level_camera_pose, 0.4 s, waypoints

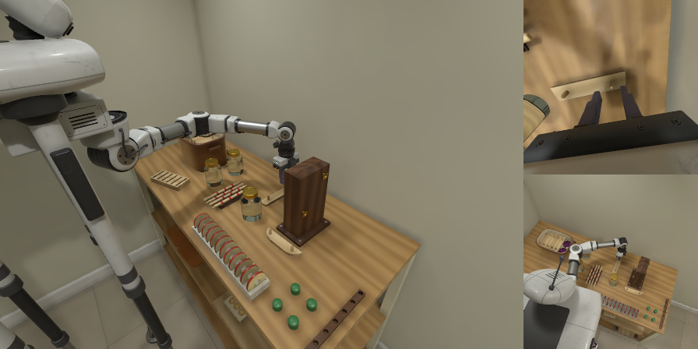R 82 586 898, 0 100 0, 76 1 65, 34. Base. Camera 1456, -2 53 85, 100 4 0
R521647475500600500576501565034 B500500500

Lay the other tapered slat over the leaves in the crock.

R521657475500600500577500564000
